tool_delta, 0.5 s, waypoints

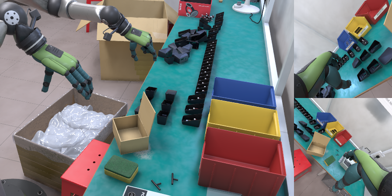R -195 455 687, 0 100 0, 100 0 -3, 96, tips 15 -12 123, 21 106 124, 4 106 125, -13 107 122, -28 104 102. L 17 580 1127, 24 95 18, -94 18 29, 44, tips 15 -7 124, 16 -87 125, 6 -44 74, -10 -40 66, -21 -39 59. Camera 768, 2 57 82, 100 -4 0

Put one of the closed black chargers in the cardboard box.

R500500500500500500500 L523409633522480522501t500500500i500500500m500500500r501500499l500500500
